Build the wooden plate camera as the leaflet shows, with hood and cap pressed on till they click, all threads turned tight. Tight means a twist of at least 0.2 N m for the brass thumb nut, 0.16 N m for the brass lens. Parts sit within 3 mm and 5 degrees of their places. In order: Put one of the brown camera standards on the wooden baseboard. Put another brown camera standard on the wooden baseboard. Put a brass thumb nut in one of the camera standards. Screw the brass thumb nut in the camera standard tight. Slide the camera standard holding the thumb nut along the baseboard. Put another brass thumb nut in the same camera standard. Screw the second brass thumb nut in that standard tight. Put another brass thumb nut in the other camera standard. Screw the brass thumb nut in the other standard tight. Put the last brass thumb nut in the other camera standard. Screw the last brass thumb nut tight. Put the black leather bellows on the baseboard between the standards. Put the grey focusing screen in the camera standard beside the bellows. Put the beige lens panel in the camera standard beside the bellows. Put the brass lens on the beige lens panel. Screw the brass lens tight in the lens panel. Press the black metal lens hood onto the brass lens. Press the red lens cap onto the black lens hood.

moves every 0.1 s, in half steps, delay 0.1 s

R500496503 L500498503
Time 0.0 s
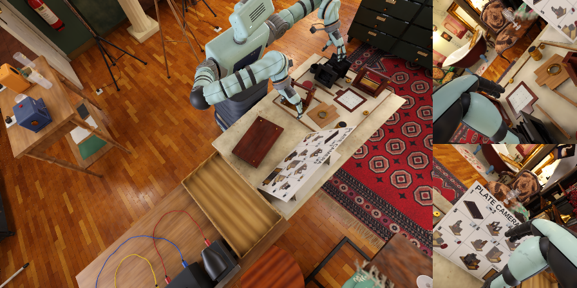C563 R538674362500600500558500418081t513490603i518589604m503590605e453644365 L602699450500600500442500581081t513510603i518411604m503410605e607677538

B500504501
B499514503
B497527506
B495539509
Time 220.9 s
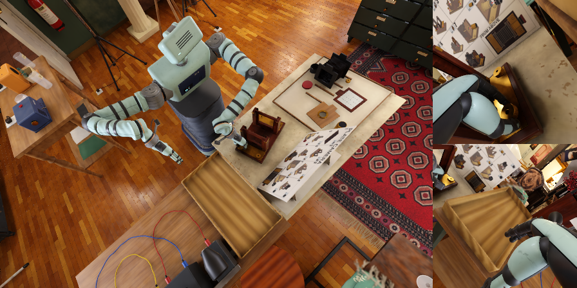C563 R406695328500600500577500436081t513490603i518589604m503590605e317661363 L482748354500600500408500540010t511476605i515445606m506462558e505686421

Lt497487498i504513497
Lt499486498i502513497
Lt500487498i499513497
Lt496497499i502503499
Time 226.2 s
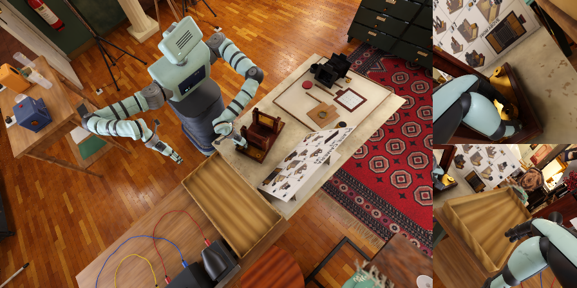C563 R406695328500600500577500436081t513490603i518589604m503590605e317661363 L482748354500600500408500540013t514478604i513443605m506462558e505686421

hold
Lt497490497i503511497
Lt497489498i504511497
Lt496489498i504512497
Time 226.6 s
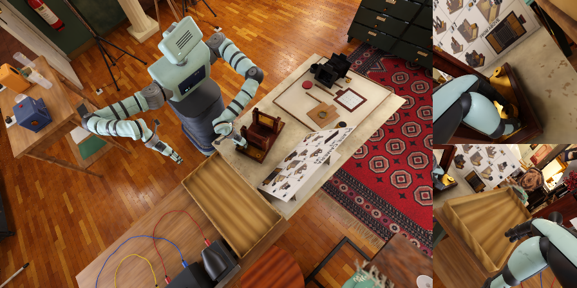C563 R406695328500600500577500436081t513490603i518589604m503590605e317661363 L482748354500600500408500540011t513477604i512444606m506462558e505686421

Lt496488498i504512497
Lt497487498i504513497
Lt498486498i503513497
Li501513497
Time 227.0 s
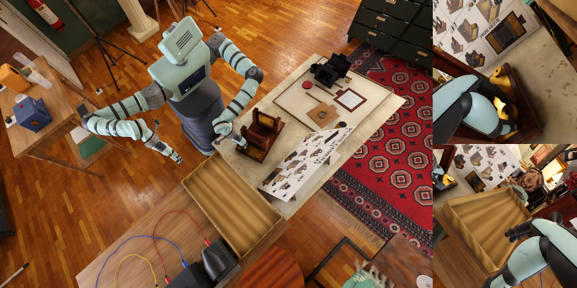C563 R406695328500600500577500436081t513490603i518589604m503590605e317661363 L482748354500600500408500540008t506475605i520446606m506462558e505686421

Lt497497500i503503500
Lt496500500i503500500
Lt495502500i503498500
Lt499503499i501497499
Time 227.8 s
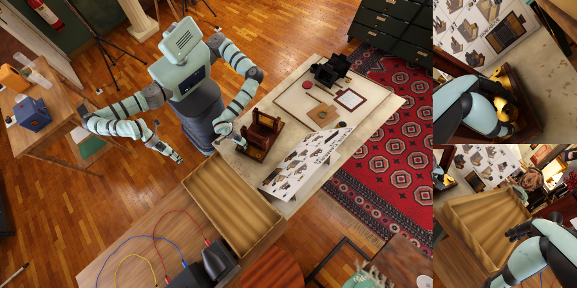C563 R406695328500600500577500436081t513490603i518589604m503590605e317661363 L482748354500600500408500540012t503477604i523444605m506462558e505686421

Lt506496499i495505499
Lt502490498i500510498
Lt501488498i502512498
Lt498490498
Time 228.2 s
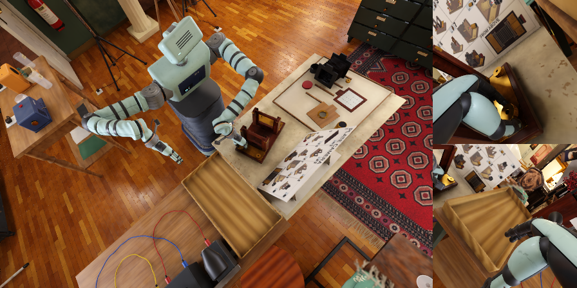C563 R406695328500600500577500436081t513490603i518589604m503590605e317661363 L482748354500600500408500540012t514477604i513444605m506462558e505686421

Lt497490498i502511498
Lt497490498i503511497
Lt497489498i504512497
Lt496488498i504512497
Lt497487498i504513497
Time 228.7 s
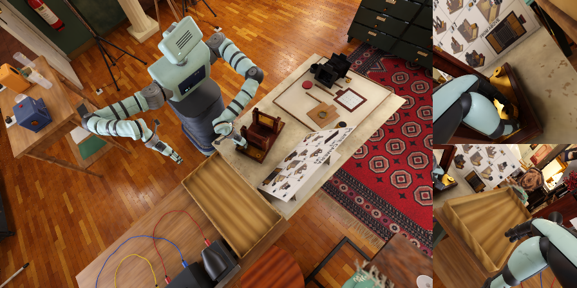C563 R406695328500600500577500436081t513490603i518589604m503590605e317661363 L482748354500600500408500540011t511477605i516445606m506462558e505686421

Lt497486498
Lt499486498i501513497
hold
Lt496498499i503502499
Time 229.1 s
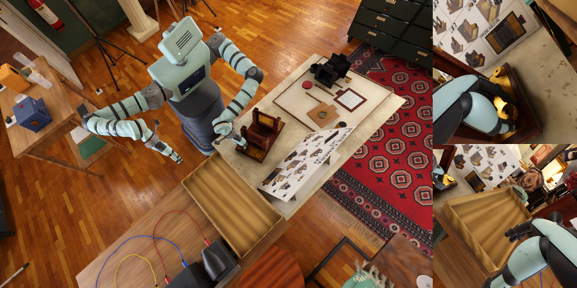C563 R406695328500600500577500436081t513490603i518589604m503590605e317661363 L482748354500600500408500540006t503474605i523448606m506462558e505686421

Lt495501499i504499499
Lt496502500i503498500
Lt501505500i498495500
Lt509507500i492493500
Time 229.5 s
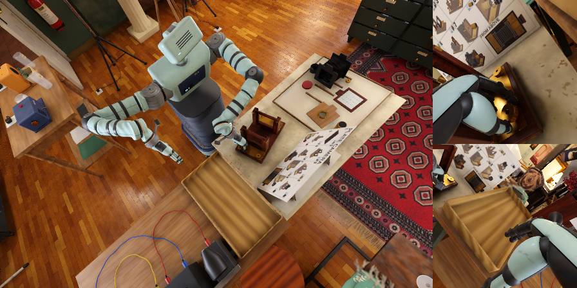C563 R406695328500600500577500436081t513490603i518589604m503590605e317661363 L482748354500600500408500540005t499473604i527449605m506462558e505686421

Lt514507500i486493500
Lt513504500i488497500
Lt508499499i493502499
Lt504492499i498509499
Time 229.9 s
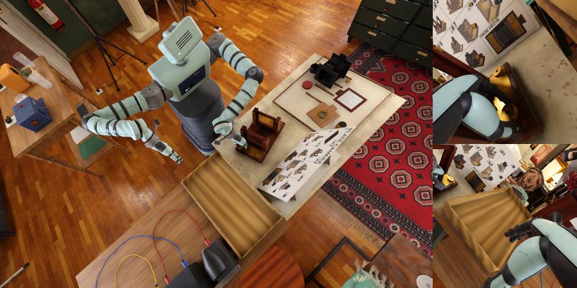C563 R406695328500600500577500436081t513490603i518589604m503590605e317661363 L482748354500600500408500540016t510480604i515441606m506462558e505686421

Lt502488498i501512498
Lt499489498i502512498
Lt498490498
Lt498490498i503511497
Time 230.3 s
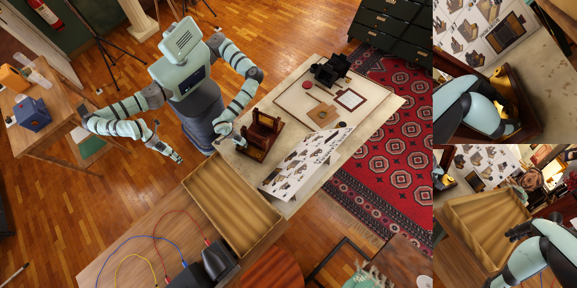C563 R406695328500600500577500436081t513490603i518589604m503590605e317661363 L482748354500600500408500540011t513477604i513444606m506462558e505686421

Lt497489498i503511497
Lt496488498i504512497
Lt496487498i504512497
Lt497487498i503513497
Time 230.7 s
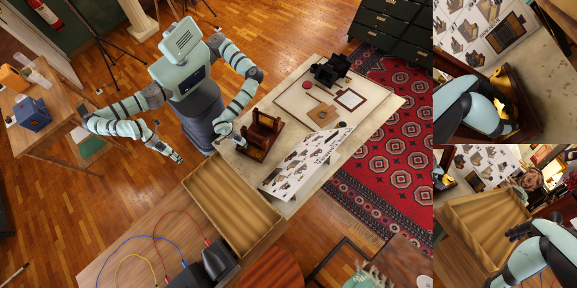C563 R406695328500600500577500436081t513490603i518589604m503590605e317661363 L482748354500600500408500540010t508476605i517445606m506462558e505686421

Lt499486498i502513497
Lt500486498i500513497
Lt496497499i503503499
Lt496500499i504500499
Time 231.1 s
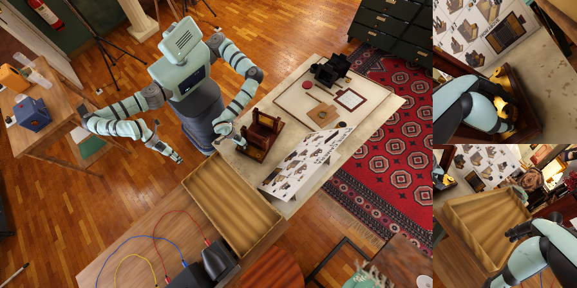C563 R406695328500600500577500436081t513490603i518589604m503590605e317661363 L482748354500600500408500540004t502473605i524449606m506462558e505686421

Lt496501499i504498499
Lt499503500i500496500
Lt506506500i494493500
Lt512508500i488493500
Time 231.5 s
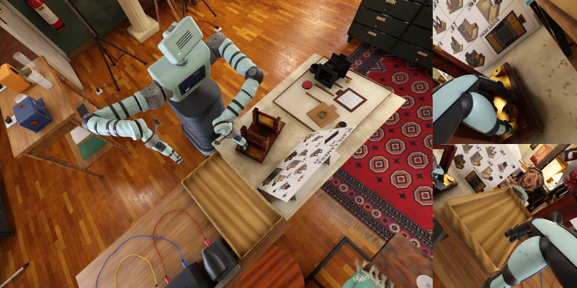C563 R406695328500600500577500436081t513490603i518589604m503590605e317661363 L482748354500600500408500540006t498474604i527447605m506462558e505686421

Lt514506500i486495500
Lt510501500i491500500
Lt505494499i496506499
Lt502489498i500512498
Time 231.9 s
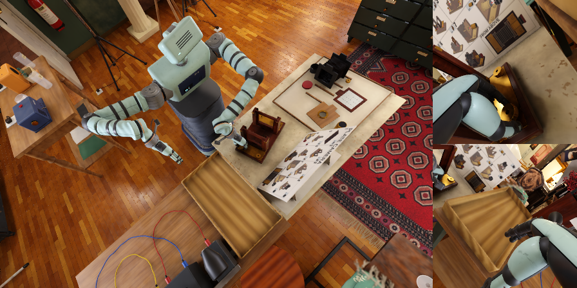C563 R406695328500600500577500436081t513490603i518589604m503590605e317661363 L482748354500600500408500540015t513480604i513441605m506462558e505686421

Lt501488498i502512498
Lt498490498i502511498
hold
Lt497490498i503511497
Lt496489498i504511497
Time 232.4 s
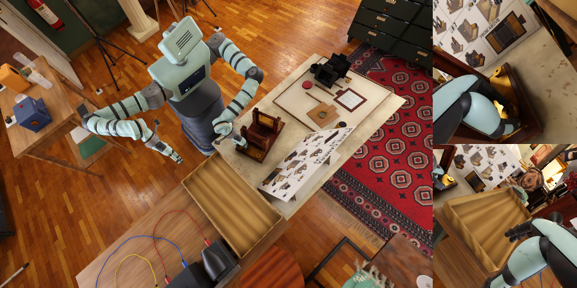C563 R406695328500600500577500436081t513490603i518589604m503590605e317661363 L482748354500600500408500540010t513477604i513445606m506462558e505686421

Lt496488498i505512497
Lt496487498i504512497
Lt498486498i503513497
Li501513497
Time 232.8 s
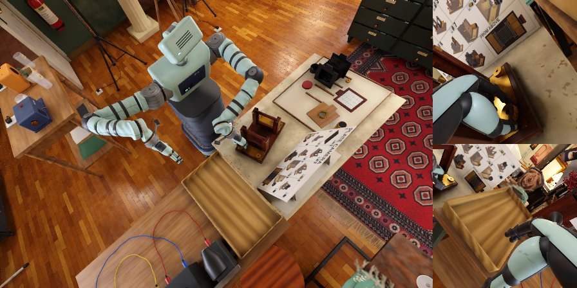C563 R406695328500600500577500436081t513490603i518589604m503590605e317661363 L482748354500600500408500540008t506475605i520446606m506462558e505686421

Lt501487498
Lt496499500i503501500
Lt495501500i504498500
Lt497503500i502497500
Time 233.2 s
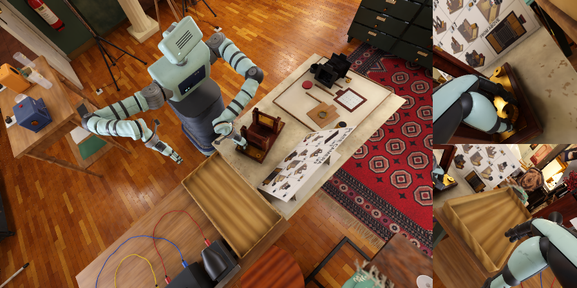C563 R406695328500600500577500436081t513490603i518589604m503590605e317661363 L482748354500600500408500540003t500472605i525450606m506462558e505686421

Lt503506500i497494500
Lt510508500i490493500
Lt515507500i486494500
Lt513503499i489498499
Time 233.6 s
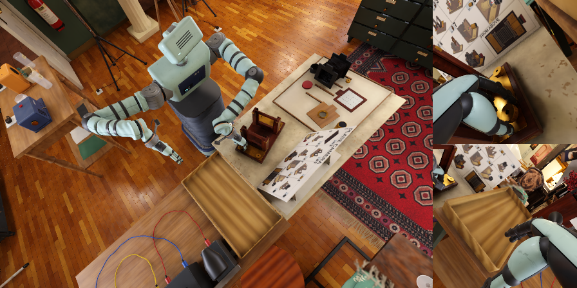C563 R406695328500600500577500436081t513490603i518589604m503590605e317661363 L482748354500600500408500540011t502477605i523444606m506462558e505686421

Lt507497499i494504499
Lt503491498i499509498
Lt501488498i501512498
Lt498490498i502511498
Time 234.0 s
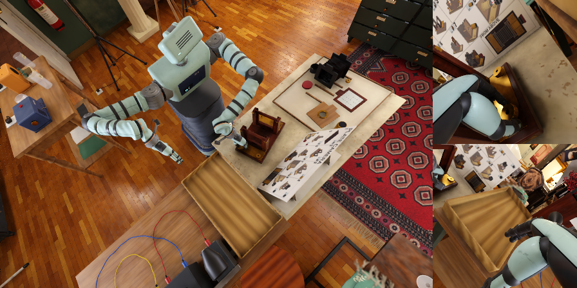C563 R406695328500600500577500436081t513490603i518589604m503590605e317661363 L482748354500600500408500540012t514478604i512444605m506462558e505686421

hold
Lt497490497i503511497
Lt496489498i504511497
Lt496488498i505512497
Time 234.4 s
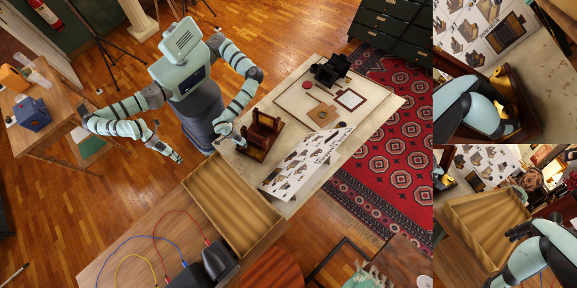C563 R406695328500600500577500436081t513490603i518589604m503590605e317661363 L482748354500600500408500540010t512477604i513445606m506462558e505686421

Lt496487498i504512497
L500498503t498487498i503513497
Lt499487498i501513497
Lt501487498
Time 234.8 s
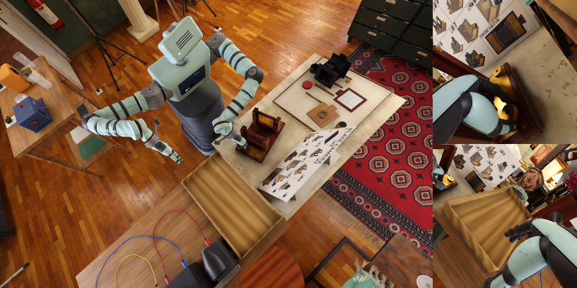C563 R406695328500600500577500436081t513490603i518589604m503590605e317661363 L482748354500600500408500540007t505475605i521447606m506462558e505686421

Lt497498500i503502500
Lt495501500i504499500
Li504498500
Lt500504500i499495500
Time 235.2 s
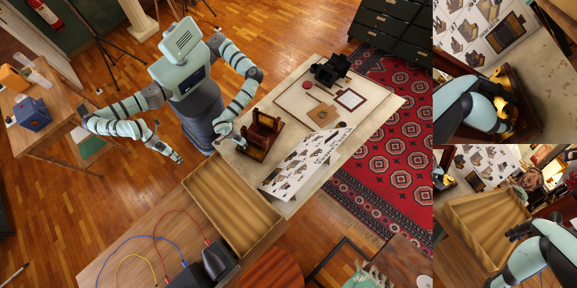C563 R406695328500600500577500436081t513490603i518589604m503590605e317661363 L482748354500600500408500540005t500473605i526449606m506462558e505686421

Lt508507500i493493500
Lt514507500i487493500
Lt514505500i487496500
Lt509500499i492501499
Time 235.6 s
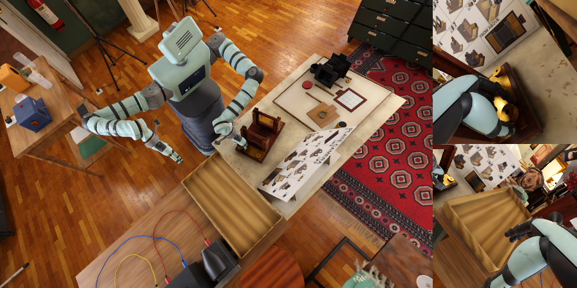C563 R406695328500600500577500436081t513490603i518589604m503590605e317661363 L482748354500600500408500540014t505478605i520442606m506462558e505686421

Lt504493498i497508498
Lt502488498i501512498
Lt499489498i502512498
Lt498490498
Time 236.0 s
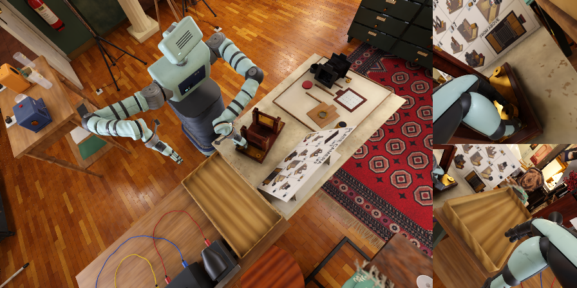C563 R406695328500600500577500436081t513490603i518589604m503590605e317661363 L482748354500600500408500540011t514477604i513444605m506462558e505686421

Lt497490498i502511497
Lt496489498i503511497
Lt496488498i504512497
Lt496487498i505512497
Lt497487498i504513497
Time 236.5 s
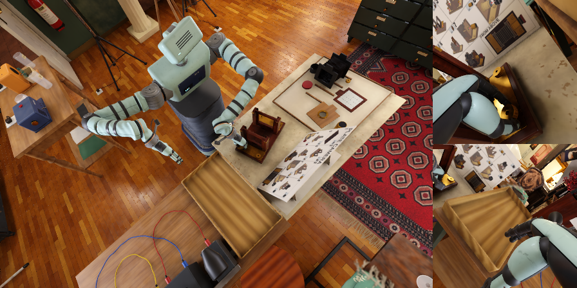C563 R406695328500600500577500436081t513490603i518589604m503590605e317661363 L482748354500600500408500540011t511477605i515445606m506462558e505686421

Lt498486498i502513497
Lt499486498i500513497
Lt496496499i502503499
Lt496499499i503500499
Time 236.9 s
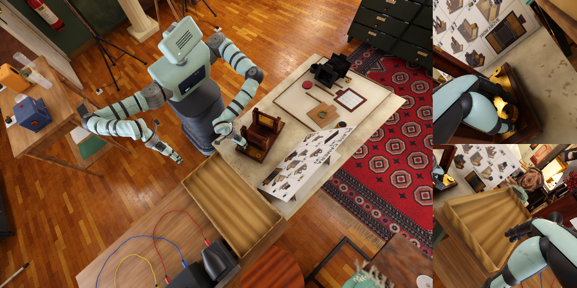C563 R406695328500600500577500436081t513490603i518589604m503590605e317661363 L482748354500600500408500540005t503473605i524449606m506462558e505686421

Lt496501499i504498499
Lt498503500i501497500
Lt504506500i495494500
Lt511508500i489493500
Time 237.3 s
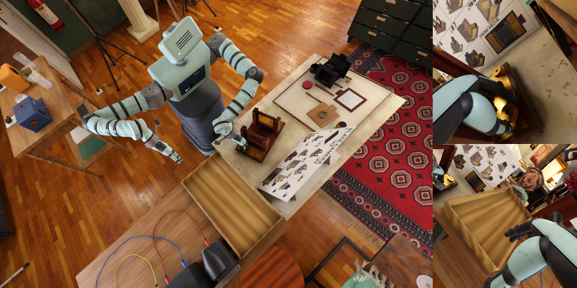C563 R406695328500600500577500436081t513490603i518589604m503590605e317661363 L482748354500600500408500540005t498473604i527448605m506462558e505686421

Lt515506500i486494500
Lt512502500i490499500
Lt506496499i495505499
Lt502490498i500511498
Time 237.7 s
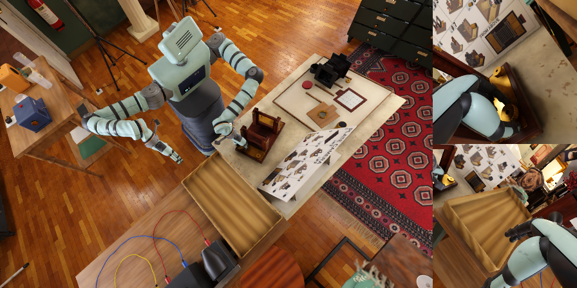C563 R406695328500600500577500436081t513490603i518589604m503590605e317661363 L482748354500600500408500540016t512480604i514441605m506462558e505686421

Lt501488498i502512498
Lt498489498i502511498
Lt497490498
Lt497489497i503511497
Lt497489498i504511497
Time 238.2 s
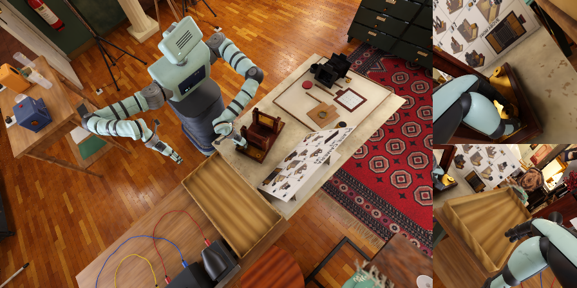C563 R406695328500600500577500436081t513490603i518589604m503590605e317661363 L482748354500600500408500540011t513477604i513444606m506462558e505686421

Lt496488498i504512497
Lt497487498i504512497
Lt497486498i503513497
Lt498486498i501513497
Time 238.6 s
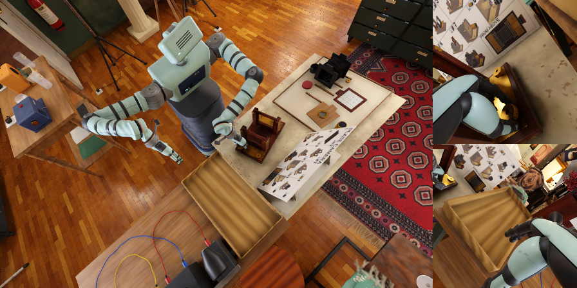C563 R406695328500600500577500436081t513490603i518589604m503590605e317661363 L482748354500600500408500540009t507476605i519446606m506462558e505686421

Lt500486498i499512497
Lt496498500i503502500
Lt495501500i505499500
Li503498499
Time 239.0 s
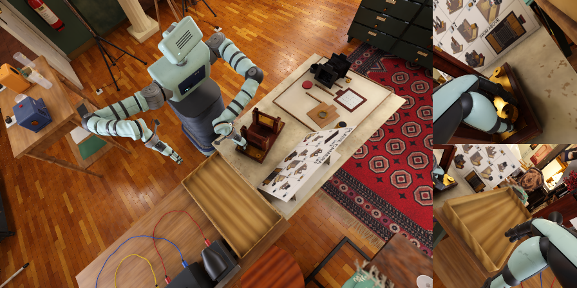C563 R406695328500600500577500436081t513490603i518589604m503590605e317661363 L482748354500600500408500540004t501473605i525449606m506462558e505686421

Lt502504499i498495499
Lt509507500i491493500
Lt514507499i486493500
Lt513504499i488497500
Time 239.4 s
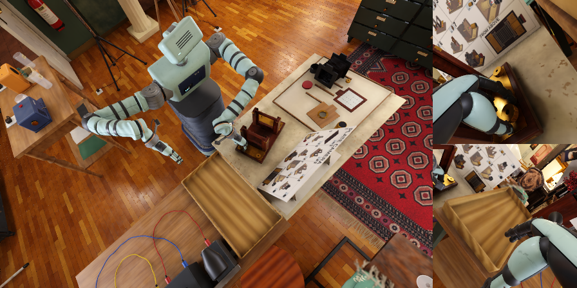C563 R406695328500600500577500436081t513490603i518589604m503590605e317661363 L482748354500600500408500540010t501476605i524445605m506462558e505686421

Lt508499499i493502500
Lt504492499i499508499
Lt501488498i501512498
Lt499489498i502511498
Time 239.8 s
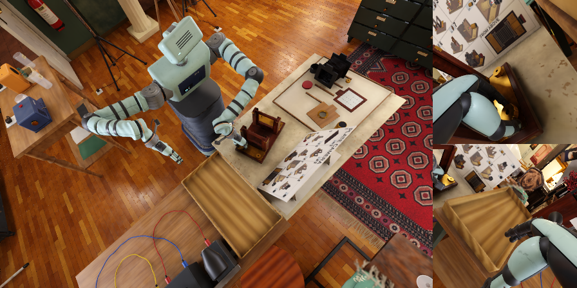C563 R406695328500600500577500436081t513490603i518589604m503590605e317661363 L482748354500600500408500540013t514478604i513443605m506462558e505686421

Lt498490498
Lt497490498i502511497
Lt497489498i503511497
Lt496488498i504512497
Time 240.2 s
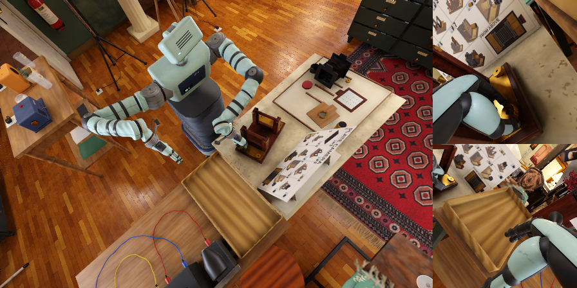C563 R406695328500600500577500436081t513490603i518589604m503590605e317661363 L482748354500600500408500540011t512477604i513445606m506462558e505686421

Lt496487498i505512497
Lt497487498i504513497
Lt498486498i502513497
Li500513497
